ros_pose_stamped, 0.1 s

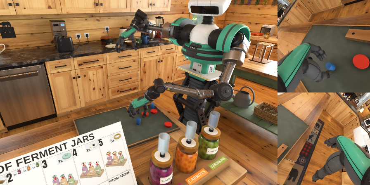R 432 -214 1272, 0 -1 -100, 100 -7 0, 96, tips 15 -12 123, 21 106 124, 4 106 125, -13 107 122, -28 104 102. L 532 87 986, 0 -1 -100, -78 62 0, 40, tips 15 -20 124, 24 -74 125, 6 -74 125, -10 -40 66, -21 -39 60. Base. Camera 966 781 1547, -47 -75 -46, -85 53 1
right_pose: {position: {x: 0.4317, y: -0.2138, z: 1.2717}, orientation: {x: 0.733, y: 0.681, z: -0.004, w: 0.000}}
right_gripper: {position: 0.0960}
right_thumb: {thumb_x: 0.0150, thumb_y: -0.0121, thumb_z: 0.1231}
right_index: {index_x: 0.0211, index_y: 0.1057, index_z: 0.1242}
right_middle: {middle_x: 0.0040, middle_y: 0.1063, middle_z: 0.1253}
right_ring: {ring_x: -0.0125, ring_y: 0.1067, ring_z: 0.1216}
right_little: {little_x: -0.0281, little_y: 0.1044, little_z: 0.1022}
left_pose: {position: {x: 0.5322, y: 0.0868, z: 0.9857}, orientation: {x: 0.435, y: -0.900, z: 0.002, w: 0.004}}
left_gripper: {position: 0.0395}
left_thumb: {thumb_x: 0.0146, thumb_y: -0.0196, thumb_z: 0.1243}
left_index: {index_x: 0.0239, index_y: -0.0740, index_z: 0.1253}
left_middle: {middle_x: 0.0060, middle_y: -0.0743, middle_z: 0.1252}
left_ring: {ring_x: -0.0097, ring_y: -0.0399, ring_z: 0.0663}
left_little: {little_x: -0.0210, little_y: -0.0388, little_z: 0.0599}
base: {forward: 0.0000, left: 0.0000, turn_left: 0.000}

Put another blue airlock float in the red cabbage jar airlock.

right_pose: {position: {x: 0.4320, y: -0.2141, z: 1.2715}, orientation: {x: 0.733, y: 0.681, z: -0.003, w: 0.000}}
right_thumb: {thumb_x: 0.0149, thumb_y: -0.0120, thumb_z: 0.1231}
left_pose: {position: {x: 0.5319, y: 0.0870, z: 0.9857}, orientation: {x: 0.436, y: -0.900, z: 0.002, w: 0.004}}
left_thumb: {thumb_x: 0.0147, thumb_y: -0.0194, thumb_z: 0.1243}
left_ring: {ring_x: -0.0097, ring_y: -0.0400, ring_z: 0.0664}
left_little: {little_x: -0.0207, little_y: -0.0388, little_z: 0.0599}
base: {forward: 0.0000, left: 0.0001, turn_left: 0.000}
